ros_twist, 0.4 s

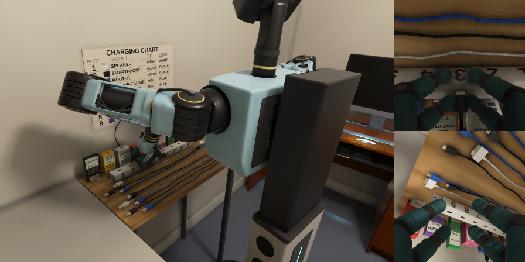R 403 -176 136, 30 28 -91, -69 73 0, 29, tips 19 -23 131, 19 23 131, -19 18 131, -19 -18 131. L 453 157 41, 39 10 -92, -15 99 4, 17, tips 19 17 131, 19 -16 131, -19 -12 130, -19 15 131. Base. Camera -322 557 579, 68 -60 -42, -65 -76 5

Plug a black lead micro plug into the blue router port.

right_twist: {linear: {x: 0.001, y: 0.000, z: 0.000}, angular: {x: 0.00, y: 0.00, z: 0.00}}
right_gripper: {position: 0.029}
right_thumb: {thumb_x: 0.000, thumb_y: 0.000, thumb_z: 0.000}
right_index: {index_x: 0.000, index_y: 0.000, index_z: 0.000}
right_middle: {middle_x: 0.000, middle_y: 0.000, middle_z: 0.000}
right_ring: {ring_x: 0.000, ring_y: 0.000, ring_z: 0.000}
left_twist: {linear: {x: 0.000, y: 0.000, z: 0.000}, angular: {x: 0.00, y: 0.00, z: 0.00}}
left_gripper: {position: 0.017}
left_thumb: {thumb_x: 0.000, thumb_y: 0.000, thumb_z: 0.000}
left_index: {index_x: 0.000, index_y: 0.000, index_z: 0.000}
left_middle: {middle_x: 0.000, middle_y: -0.029, middle_z: 0.006}
left_ring: {ring_x: 0.000, ring_y: 0.025, ring_z: 0.007}
cmd_vel: {linear: {x: 0.000, y: 0.000}, angular: {z: 0.000}}
